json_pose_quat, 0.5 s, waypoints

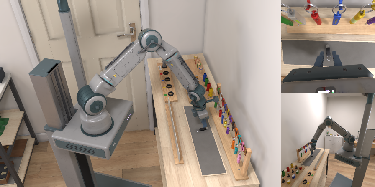R 543 268 61, 18 11 -98, 49 -87 -1, 29. Base. Camera 685 -926 1218, -30 73 -62, 94 32 -7
{"arm": {"position": [0.543, 0.268, 0.061], "rotation": [0.031, -0.962, -0.250, -0.103], "gripper": 0.029}, "base": [0.000, 0.000, 0.000]}

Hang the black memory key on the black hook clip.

{"arm": {"position": [0.546, 0.268, 0.035], "rotation": [0.032, -0.960, -0.260, -0.102]}}
